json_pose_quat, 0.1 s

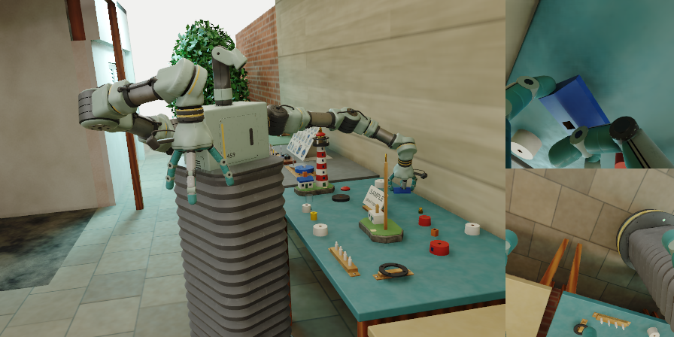R 474 -396 391, 0 0 -100, -78 63 0, 142, tips 0 -82 147, 71 41 147, -71 41 147. L 236 812 46, -22 26 -94, 61 -72 -34, 64, tips 0 -26 108, 42 -20 148, -42 -20 147. Base. Camera 1270 -850 643, -77 59 -23, 62 78 -7
{"right": {"position": [0.474, -0.396, 0.391], "rotation": [0.002, 0.433, -0.901, 0.000], "gripper": 0.142, "thumb": [0.000, -0.082, 0.147], "index": [0.071, 0.041, 0.147], "middle": [-0.071, 0.041, 0.147]}, "left": {"position": [0.236, 0.812, 0.046], "rotation": [0.163, -0.924, -0.340, 0.062], "gripper": 0.064, "thumb": [0.000, -0.026, 0.108], "index": [0.042, -0.020, 0.148], "middle": [-0.042, -0.020, 0.147]}, "base": [0.000, 0.000, 0.000]}

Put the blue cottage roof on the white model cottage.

{"right": {"position": [0.473, -0.397, 0.391], "rotation": [0.001, 0.433, -0.902, 0.000]}, "left": {"position": [0.245, 0.784, 0.098], "rotation": [0.157, -0.894, -0.412, 0.075], "gripper": 0.049, "index": [0.025, -0.017, 0.146], "middle": [-0.025, -0.017, 0.145]}}
